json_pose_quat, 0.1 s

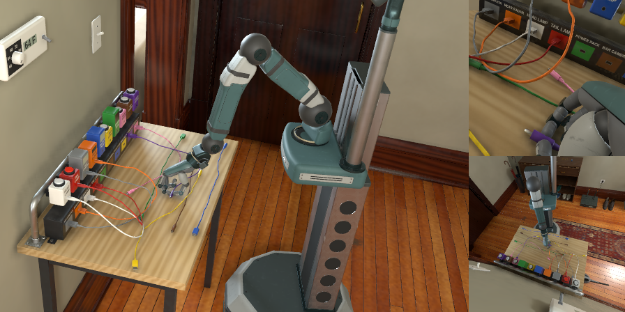R 535 146 -2, 6 37 -93, 98 -17 -1, 0, tips 18 35 106, 20 55 108, 7 44 64. Base. Camera 476 1706 1216, -8 -83 -55, -99 2 11
{"arm": {"position": [0.535, 0.146, -0.002], "rotation": [0.126, -0.753, -0.630, -0.145], "gripper": 0.000, "thumb": [0.018, 0.035, 0.106], "index": [0.020, 0.055, 0.108], "middle": [0.007, 0.044, 0.064]}, "base": [0.000, 0.000, 0.000]}

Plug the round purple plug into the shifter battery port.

{"arm": {"position": [0.533, 0.138, 0.019], "rotation": [0.137, -0.764, -0.614, -0.146], "thumb": [0.019, 0.046, 0.102], "index": [0.021, 0.045, 0.102], "middle": [0.007, 0.045, 0.063]}, "base": [0.000, 0.000, -0.001]}
